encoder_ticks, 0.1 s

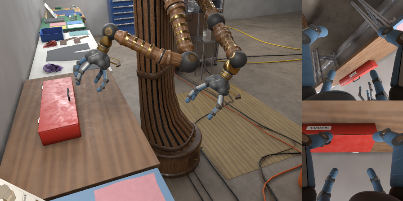R joints 38 45 95 132 -35 -87 -73, -156 -722 1100, -36 -39 -85, 11 -92 38, 133, tips 0 -77 179, 76 0 179, 0 76 179, -76 0 179. L joints -49 60 -34 27 65 -75 -169, 407 -547 990, -44 -40 -81, 70 -72 -2, 160, tips 0 89 179, 90 0 179, 0 -90 179, -90 0 179. Torso joints 529. Base. Camera 643 -1505 1599, -41 76 -51, 89 46 -3
2484,2563,3131,3553,1647,1055,1219,133,0,-77,179,76,0,179,0,76,179,-76,0,179,1494,2725,1662,2357,2787,1197,123,160,0,89,179,90,0,179,0,-90,179,-90,0,179,529,0,0,2048

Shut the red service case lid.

2491,2571,3113,3558,1625,1036,1217,139,0,-79,179,78,0,179,0,79,179,-79,0,179,1494,2725,1662,2357,2787,1197,122,159,0,90,179,90,0,178,0,-89,178,-90,0,178,529,0,0,2048
